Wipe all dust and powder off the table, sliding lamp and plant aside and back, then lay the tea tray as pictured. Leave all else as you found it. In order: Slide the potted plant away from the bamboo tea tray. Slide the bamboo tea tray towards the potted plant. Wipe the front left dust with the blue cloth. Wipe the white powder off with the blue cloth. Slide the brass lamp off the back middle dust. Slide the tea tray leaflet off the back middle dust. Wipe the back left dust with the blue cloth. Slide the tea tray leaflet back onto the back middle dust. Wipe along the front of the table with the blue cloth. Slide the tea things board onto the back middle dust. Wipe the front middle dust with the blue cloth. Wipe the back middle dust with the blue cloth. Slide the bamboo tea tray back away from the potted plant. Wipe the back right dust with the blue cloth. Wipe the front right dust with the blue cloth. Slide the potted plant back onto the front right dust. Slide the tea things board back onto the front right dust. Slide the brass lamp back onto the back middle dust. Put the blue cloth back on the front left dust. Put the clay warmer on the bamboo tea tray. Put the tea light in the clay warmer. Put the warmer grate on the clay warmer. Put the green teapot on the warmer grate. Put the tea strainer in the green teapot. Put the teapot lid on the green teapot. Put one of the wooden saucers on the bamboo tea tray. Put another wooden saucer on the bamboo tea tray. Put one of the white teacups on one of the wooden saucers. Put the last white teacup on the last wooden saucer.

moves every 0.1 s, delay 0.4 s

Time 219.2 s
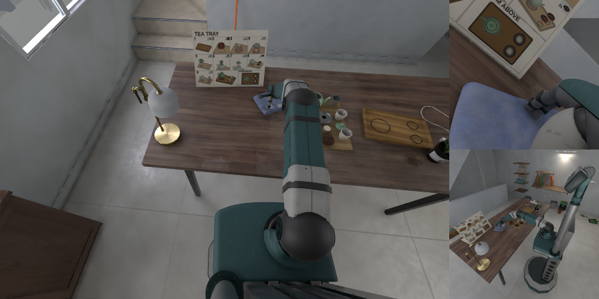C560 R568705451501600509516491598096t518491623i521606624m504606626e557601348 E500560

R495503441500501500500
R495503441
R495503440499501500500t501497500
R495503440499501500500
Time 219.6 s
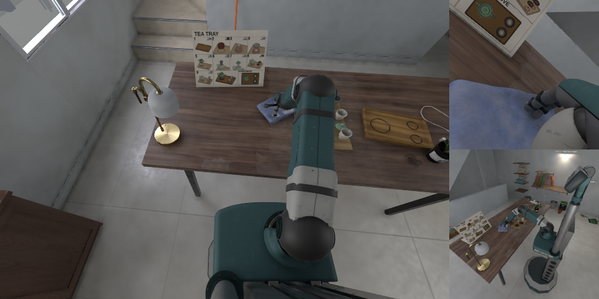C560 R572705431502599510520489598095t515496623i521606624m504606626e558584343 E500560

R495503441500501500500
R495503441500502500500t501497500
R495503441
R495503441500502500500t501497499
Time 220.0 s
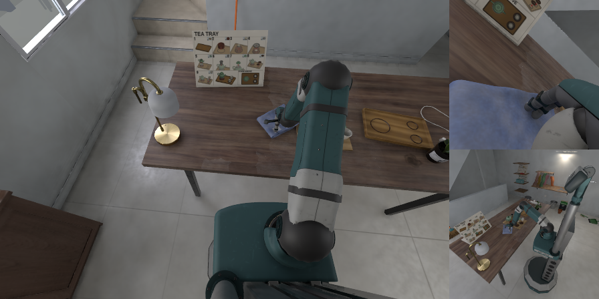C560 R569705407502599510521490597095t515496624i521606624m504606626e559574338 E500560

R496503440500502500500t501497499
R496503441500502500500
R496503449500502500500t501496500
R497503460500502500500
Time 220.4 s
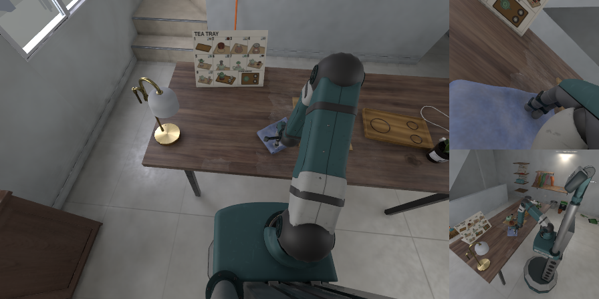C560 R568705386502599510523489597095t515496624i521606624m504606626e560569336 E500560

R498503475
R499503488
Rt500496499
hold
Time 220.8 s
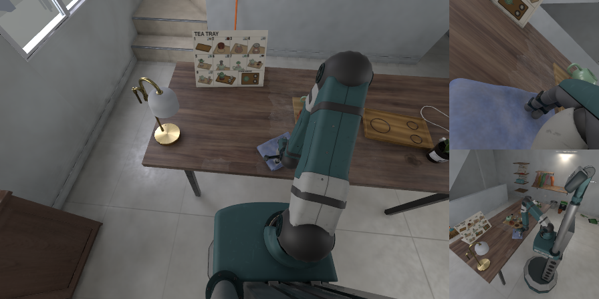C560 R566705361503599510527490596094t517497624i521606624m504606626e562568334 E500560

hold
hold
hold
Rt499496499
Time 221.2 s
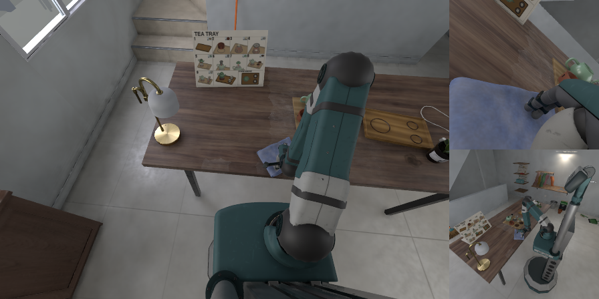C560 R565705357503600509527490596094t517497624i521606624m504606626e563568334 E500560

hold
Rt499497499
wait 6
Rt498497500
hold
R500499499
R500490499
R501484500
R503484506
R504491510t500496500
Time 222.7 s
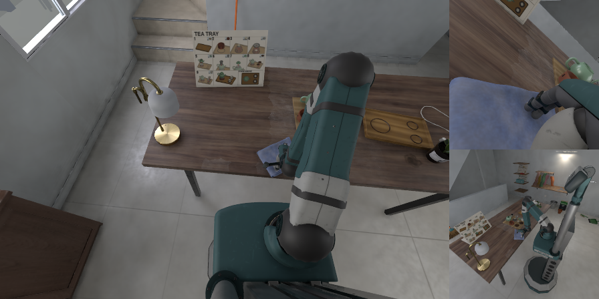C560 R565705356503600509527490596095t517496624i521606624m504606626e563568334 E500560

R503504510500500500500t500495500
R502513507
R501516504t500498500
R498514499t500499500
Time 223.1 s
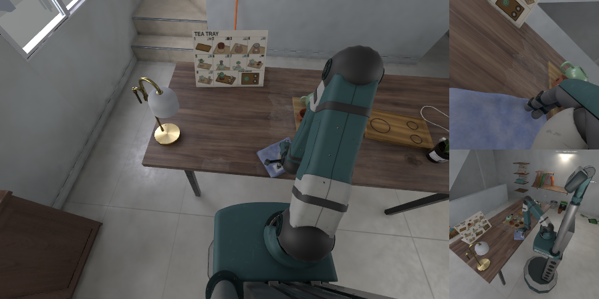C560 R566699359503599510527489596096t515493623i521606624m504606626e562562330 E500560

R489508493500498500500
R477503492500494500500
R463502500501489500500t503498500
R452502509501486500500
